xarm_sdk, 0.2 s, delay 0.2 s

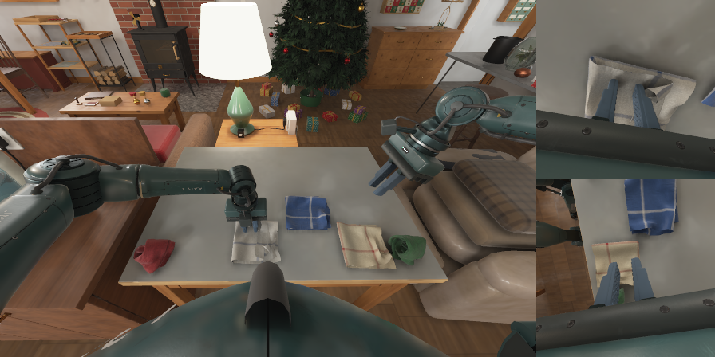R 431 -264 970, -3 34 -94, 100 9 0, 18. L 436 55 776, 0 -4 -100, 1 -100 4, 22. Base. Head 0 45. Camera 110 0 1319, 71 0 -71, 0 -100 0
right.set_servo_cartesian([430.6, -264.1, 970.3, -179.9, -19.9, 95.1])
right.set_gripper_position(138)
left.set_servo_cartesian([435.7, 55.5, 775.5, 177.8, 0.1, 0.4])
left.set_gripper_position(168)
base.move(0.0, 0.0, 0.0)
head.move(0.0, 45.1)

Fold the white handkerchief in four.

right.set_servo_cartesian([430.9, -264.0, 970.3, -179.9, -19.9, 95.1])
left.set_servo_cartesian([435.7, 35.8, 773.7, 177.8, 0.0, 0.4])
left.set_gripper_position(581)
base.move(-0.1, -0.1, 0.0)
